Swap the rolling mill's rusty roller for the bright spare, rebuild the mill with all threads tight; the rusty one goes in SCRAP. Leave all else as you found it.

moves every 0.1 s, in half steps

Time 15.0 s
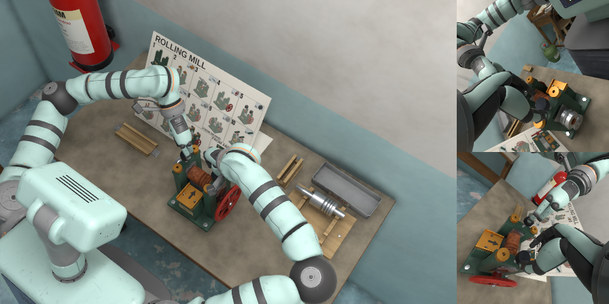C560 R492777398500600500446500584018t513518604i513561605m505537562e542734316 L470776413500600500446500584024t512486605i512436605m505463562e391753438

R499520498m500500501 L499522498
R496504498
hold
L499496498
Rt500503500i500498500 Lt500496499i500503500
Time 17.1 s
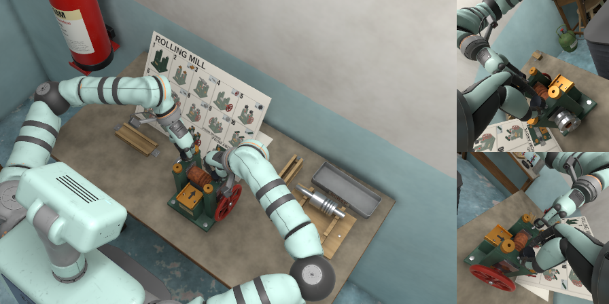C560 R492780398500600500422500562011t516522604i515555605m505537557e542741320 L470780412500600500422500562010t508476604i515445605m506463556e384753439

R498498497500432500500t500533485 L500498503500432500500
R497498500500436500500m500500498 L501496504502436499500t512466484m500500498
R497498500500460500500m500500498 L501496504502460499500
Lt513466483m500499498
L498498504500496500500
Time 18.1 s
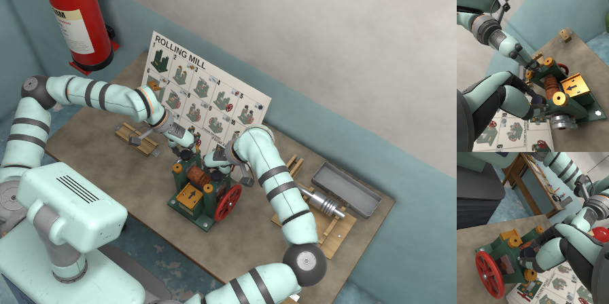C560 R492780398500600500403500523012t515522604i513556605m505538553e540746327 L471780413500600500403500524011t516476604i512443605m505462553e379748439

Rt500499500i500501500 Lt498502500i501499500
R498498501500502500500t500499500i500502500 L497498500500500500500t499502500i501499500
R497498500500502500500t499499500i500502500 Lt499502500i501499500
R499494498500498500500t499494499i500506500m500500501 L498494497t499507500i501496500m500500502
R499478498t498493499i500506500m500500504 L498478497t498507500i500493499m500501505
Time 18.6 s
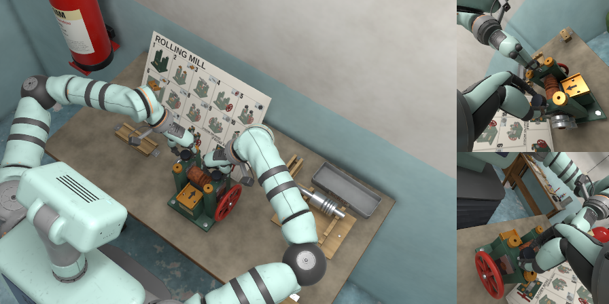C560 R492780398500600500403500523017t515518605i513559605m505537554e539746328 L471779413500600500403500523017t515480604i514440606m505462553e379748439

R497460500500502500500t498495500i500504500m500500505 L498460497500502500500t498505500m500502506
R500452500500506500500t499499500m500500505 L496452495500504500500t498502500i499499500m500501506
R504456502500510500500m500500505 L494454492500510500500m500500505
R508476511500520500500 L489476485500520500500
R514500519500530500500t499501500 L486500478500530500500
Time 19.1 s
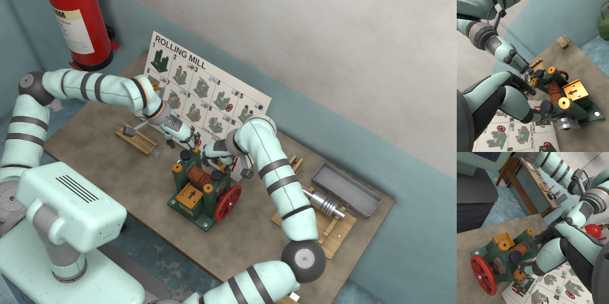C560 R493770399500600500405500531023t513514604i513563605m505536561e539740328 L469770411500600500405500531023t513485605i513436606m505464561e379743438

R518512524500538500500 L483514473500538500500
R518520524502540499500e505498489 L481522474500540500500m500500501
R512534516502530499500 L485534479500530500500
R506546508502518499500 L489546485500518500500
R502546503 L494546492
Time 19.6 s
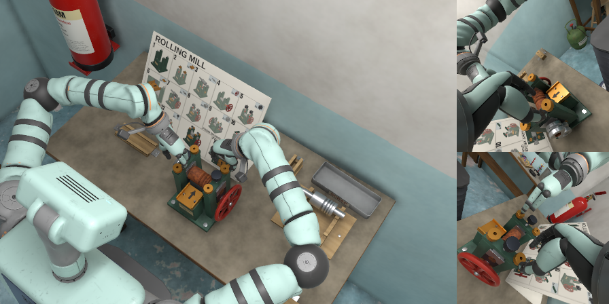C560 R497779405500600500418500558022t513515604i513563605m505536562e540742325 L466778406500600500418500558023t513485605i513436606m505464562e379751439

R500538500500502500500 L498538497
R499520498 L499522498
R498504497
hold
hold
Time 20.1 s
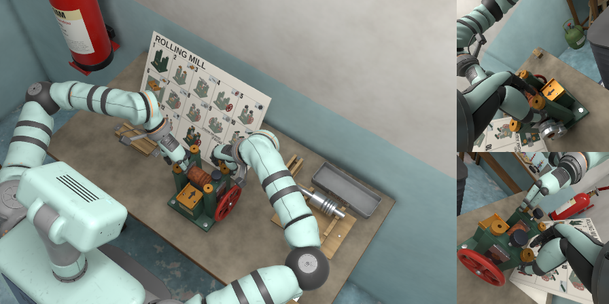C560 R497784405500600500419500558022t513515604i513563605m505536562e541745325 L465784406500600500419500558023t513485605i513436606m505464562e379755439

Rt500502500i500498500 Lt500497500i500504500
Rt500504500i500496500 Lt500495500i500506500
Rt500504500i500496500 Lt500495500i500506500
Rt500504500i500496500 Lt500495500i500506500
Rt500504500i500496500 Lt500496500i500506500
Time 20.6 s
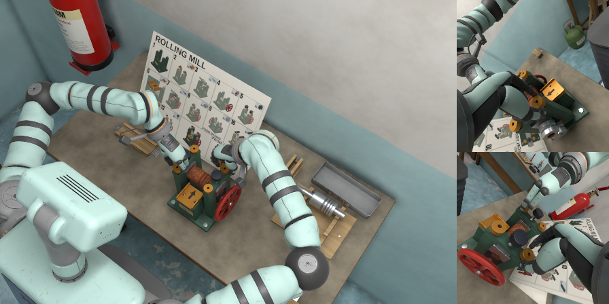C560 R497784405500600500419500558016t513519604i513560605m505536562e541745325 L465784406500600500419500558015t513481605i513442606m505464562e379755439

Ri500496500 Lt500496500i500501500
Rt500503500i500496500 L499498498t500496500
Rt500498500i500496500 Lt500498500i500500499
Ri500496500 Lt500493498i501512497m500500499
Rt500506499i500495499 Lt500487496i502518495m500500497
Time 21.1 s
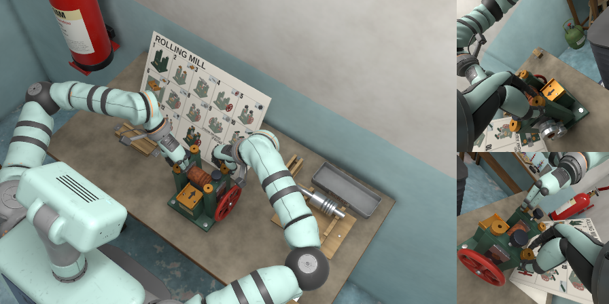C560 R497784405500600500419500558014t513519604i513555605m505536562e541745325 L465784406500600500419500558011t513477605i513443605m505464562e379755439

Rt501516497i502487496m500500498
Rt501515497i502488496m500500497 Lt501485495i503519494m500500497
R499498498500494500500t501514497i502487496 L497498500500496500500t501482494i503521493m500500497
R500498500500462500500t501514496i502486495m500500497 L498498501500468500500t502479493i504523491
R500498500500428500500 L498498501500438500500t502477491i505526489m500500497
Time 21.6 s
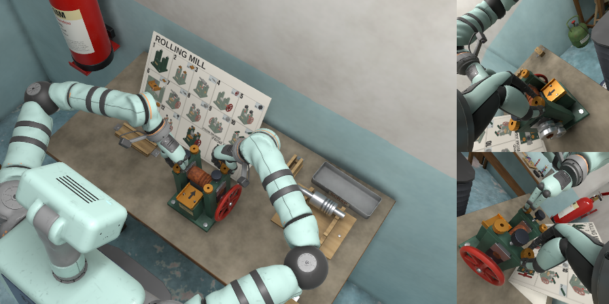C560 R497784405500600500412500548010t514522604i513554605m505537559e540747327 L466784405500600500413500550009t513476604i513446606m506464558e378754439

R499498498500412500500t500515496i502484495m500500497 L498496501500424500500t502474489i505528487
R497498500500414500500t500518495i502481493 L498496501500428500500t502473489i505529486m500500497
R498498501500446500500t501520493i503478491m500500497 L498496501500454500500
Rt501524492i504476490 Lt503474489m500500498
Rt501526490i505474488m500500498 L498496501502496499500
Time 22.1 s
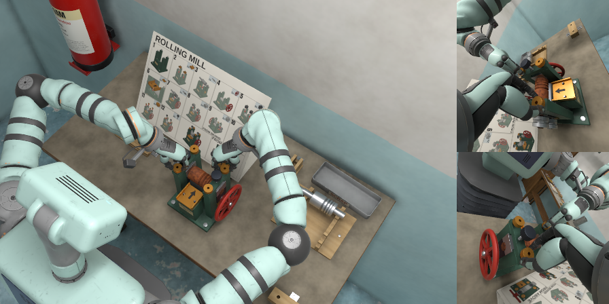C560 R497785405500600500400500492009t514523604i513554605m505537555e533750339 L466784405500600499400500504009t512476604i514446606m506464554e376746438

Rt501527489i505472487m500501498
Rt500521493i503478491 Lm500499499
Rt499513496i502486495 Lt503479493i503522491
R497496500500502500500t500504499i501495499m500499501 L497498502500504500500t501493498i501508498
R497498500500512500500t501500500i501500500m500499501 L497498500500510500500t500501500i499499500m500501501
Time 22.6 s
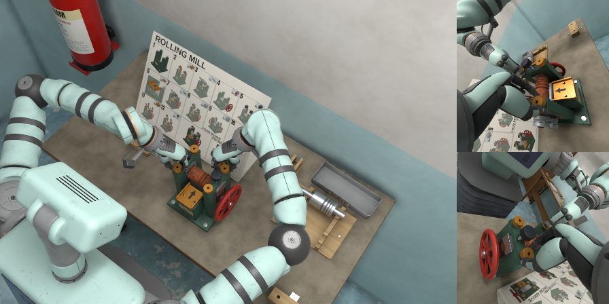C560 R497784405500600500400500493011t514522604i513554605m505537553e533749339 L466784406501600500400501504009t513476604i518446606m506463553e375746438

R499498498500542500500t500499500i500501500e520514473 L499498498501534502500t500502500i498499500
R500498500500572500500t500499500i500502500 L496498495503560500500t500502500i499499500
R508498511500584500500t500499500i500502500 L487498482514572495500t500502500i499499500
R520496520500580500500t500497500i500503500 L476496473525570487500t500504500i499497499m500500501
R527496507502550499500t500498500i500503500m500500501 L467496485527542486500i498497499m500500504
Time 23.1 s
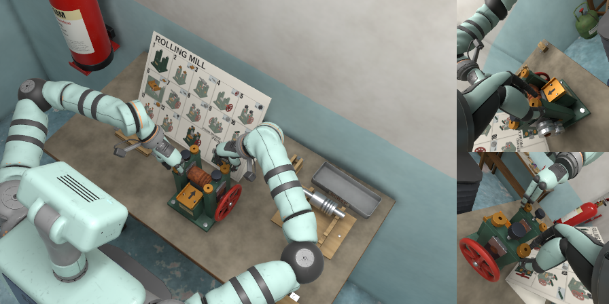C560 R500785408500600499415500552015t514520605i514557606m505537554e539749329 L463784403507599509415501553014t513479604i514442606m506464554e375752439

R525496490t499499500m500500504 L467498502521514488500m500500505
R498498477i499501500m500500505 L496498515i499499500m500500505
R476498470500500500500t499500500i499501500m500500505 L524498527503500498500m500500505
R477498462m500500504 L523496535
R485498459i501495500m500500502 L514496539
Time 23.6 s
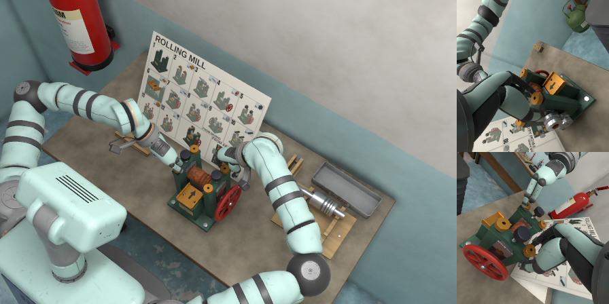C560 R499784402500600500419500559020t513519605i511567606m505536560e542748322 L463784408514597518419501559021t513482604i513432606m506464561e372753439

R467498492i502491499m500500502 L530496508i499509499
R450498526i502491499m500500501 L546496471i500510499
R477498534i501498499 L521498465i500503499
R513496528i500501500m500500501 L485500469i500500501
R516496535 L480500455t501498500i500498500
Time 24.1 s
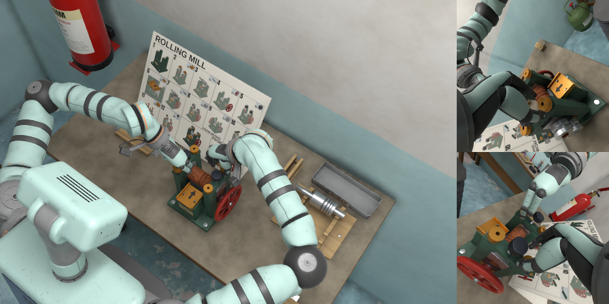C560 R494784406500600499419501559019t520515605i514559605m505536561e540749327 L468784405513597519419500559020t509486604i513441605m506464562e378753439

R510498545t491503499 L486498451t505495500
R534498513t490511499 L466498487t506489500
R550498471t494514498e519502461 L446498532
R520496456t499505499e519496459 L474496539t500498500
R482494461t502500500e510494476 L512496531
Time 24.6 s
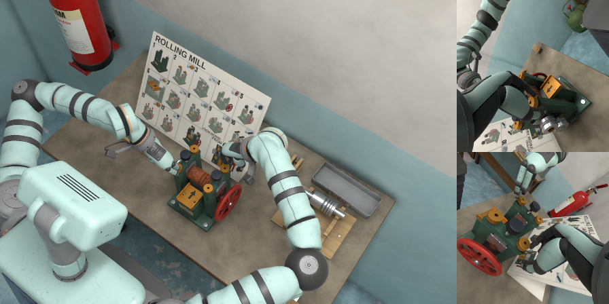C560 R501784406500600500419500559015t510520604i513560605m505536562e541749325 L461784405514597518419501559016t514480604i513439605m506464562e371752439

R479498461 L519496536t499501500
R486498461 L515496541i499504500
R468500494i501492499 L531498509i499510500
R450498529i500493499 L547498473i500510500
R476496535i500498500 L521498465i500503500
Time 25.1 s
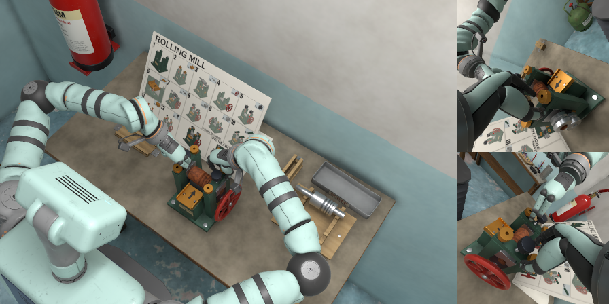C560 R493784403500600500419500558016t512519604i513559605m505536562e541748325 L469784407513597518419500559016t513481604i512440606m506464562e378753439

R513496528i500501500 L485498469
R516496535 L478498456500500500500i500499500
R512496543t492504499 L485496449t505496500i500499500
R533498511t491512499 L465496486t507490500
R550498471t495514499 L446498532t504491499
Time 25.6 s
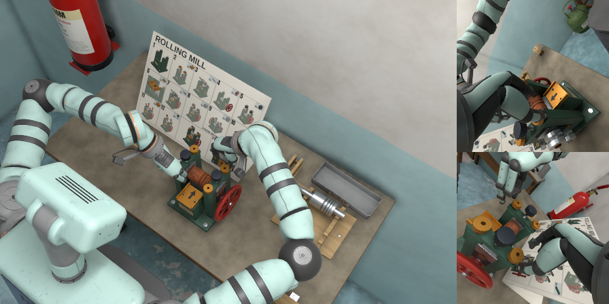C560 R498784411500600499419500558020t512516604i513560605m505536562e539749330 L464784400513597518419500558018t512483605i512440606m506464562e376751439

R521496458t499504500 L474498539t501498500
R482496461t502500500 L512496531t499500500
R481498460 L521496536
R487500462i501495500e510492473 L516496543t499501500
R469500495i501492500 L531498509i499509499
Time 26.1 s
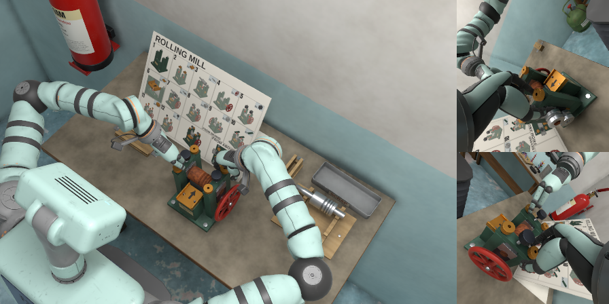C560 R498784400500600500419500558018t513519604i513565605m505536562e543748320 L464784410513598518419500559020t513481605i512433606m506464562e372753439

R450496529i500493500 L546498472i501509499
R476496535t500499500i500498500 L519498464i501503499
R512496526i500501500 L485498469i501500500
R516496535t496502500 L481496457i500499500
R512498543t492504500 L485496452t505495500
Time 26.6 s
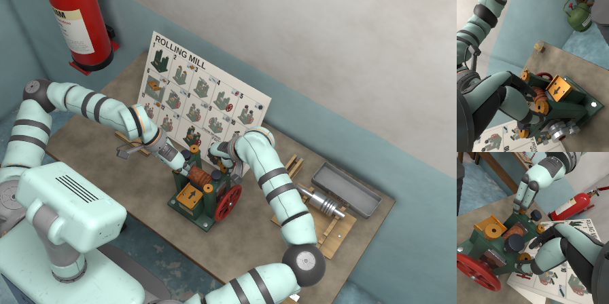C560 R495784408500600499419501559027t520508605i513560605m505536562e539748329 L467784402513597519419500558026t508490605i513441605m506464562e379752439

R534498513t491512499 L466498487t506489499
R552498472t495514499 L446500532
R521496458t499505500 L473496537t501498500
R482494461t501500500 L512496531
R479498461t502498500 L521496536t499501500i499500500
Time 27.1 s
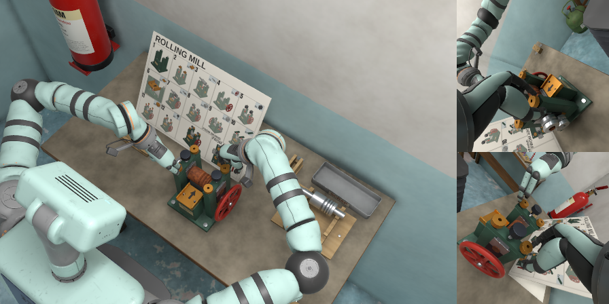C560 R500784404501600500419500559017t511520604i512564606m505536562e541749324 L462784405513598518419500559018t514481604i514437606m506464562e372752439

R487500462i501495499 L518496541t499501500
R469500495i501492499 L531498509i498510499
R450498529i501493499e482494543 L546498472i500510499
R475496533i500498500 L520498466i501503500
R512496526i500501500 L485498469i501500500
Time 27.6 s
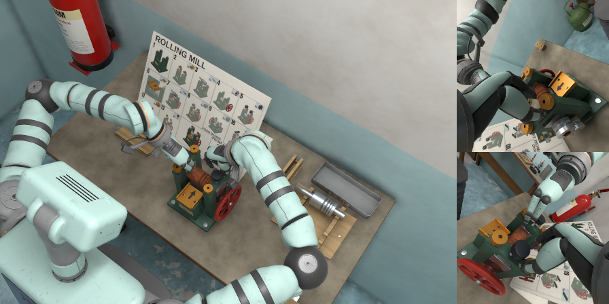C560 R493784405500600499419501558018t516516605i513559605m505536562e540748327 L470784406513597518419500558017t511482604i512442605m506464562e379752439

R516496535 L480496455i500498500
R512496543t492504499 L486496451t506496500
R534498513t491512499 L466498487t507489499
R552498472t495514499 L446498532t503491499
R521496458t500505500 L473496537t500498500
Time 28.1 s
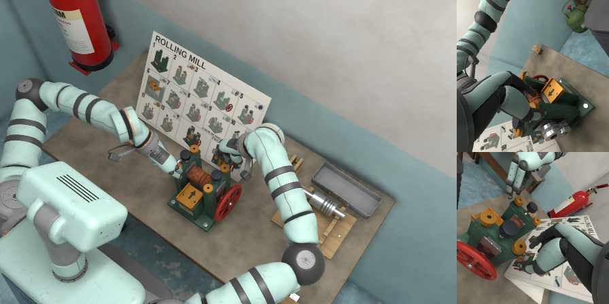C560 R502784408500600500419500558016t511519604i513560605m505536562e540749327 L461784403513597518419500558016t514481604i513440605m506464562e372751439

R482494461t502500500 L512496531
R479498461 L521498536
R486500461t501498500i501495500 L516498543t499501500i499504500
R468500494i501492500 L531498509i499510500
R450498529i501493500 L546498472i500510499
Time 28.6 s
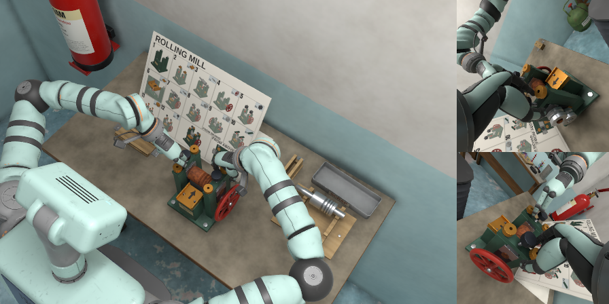C560 R496784401500600500419500558017t512519604i513561605m505536562e542749322 L467784409513598518419500559018t513481604i512439606m506464562e375752439

R477496534i500498500 L519498464i501502500
R512496526i500501500 L485496469
R516496535e485500531 L481496457
R509496546t492504500 L488496449498500501500t505495500i500499500
R517498520t491512499 L480496480492500506500t506489500
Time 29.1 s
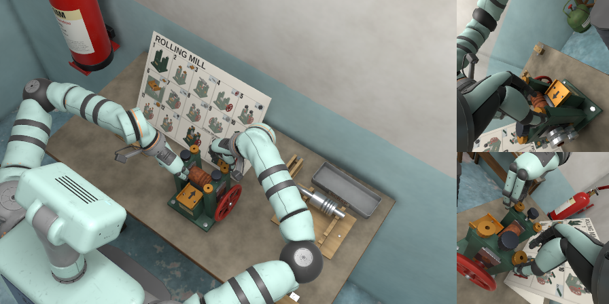C560 R495784411500600499419501558027t515508605i513560605m505536562e538748331 L467783399513598518419500558023t511488605i513441606m506464562e379750439

R527498483t495514499 L474498522484500512500t503491500
R511498465t500505499 L489500535476500515500t500498500
R489500464t502500500 L509502533476500518500
R488500479 L513500518484500512500
Lt499501500
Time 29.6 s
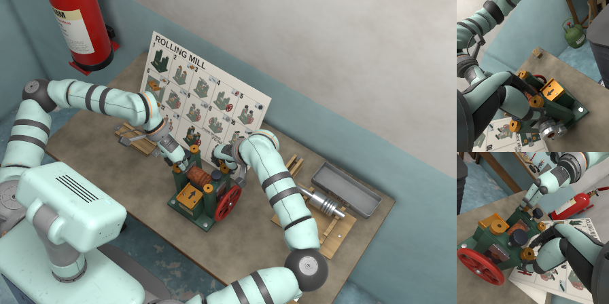C560 R497784405500600500419500558016t512519604i513560605m505536562e541749325 L465784405500600500419500559016t513481605i513440605m506464562e378752439

R498498497t501499500
hold
R500496500 L495496496502500499500
R509494513 L487494482513500491500
R518492521 L477494472524500482500
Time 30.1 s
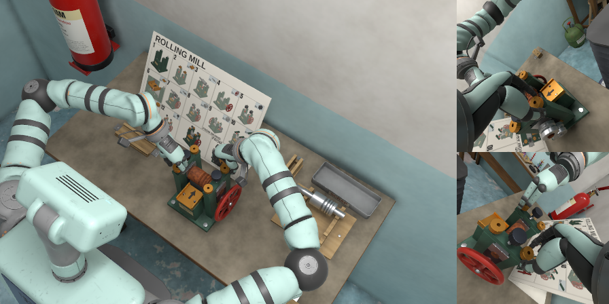C560 R498784407500600500419500558017t513519604i513560605m505536562e540749326 L465784404503600504419500558017t513481605i513440605m506464562e377751439

R526494508 L468494484524500482500
R525496490 L467496502518500487500
R501496477 L495498516510500493500
R476496470 L523498525
R477498462 L523498535
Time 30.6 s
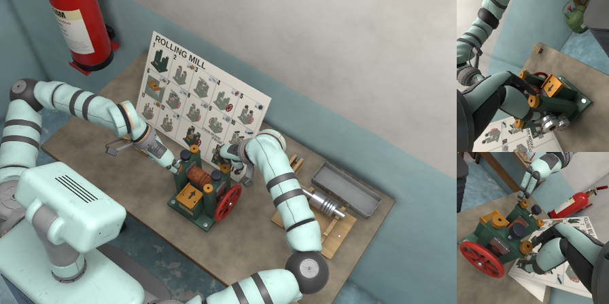C560 R500783404500600500419500559019t513519604i512565606m505536562e541749324 L462783405514598518419501559019t513481605i514436606m506464562e371751439

R486500461i501495499 L517498540
R468500494i502491499 L531498509i499510499
R450498526i501491499 L546498472i500510499
R475496533i500498500 L521498465i500503500
R512496526 L485496469i500499500
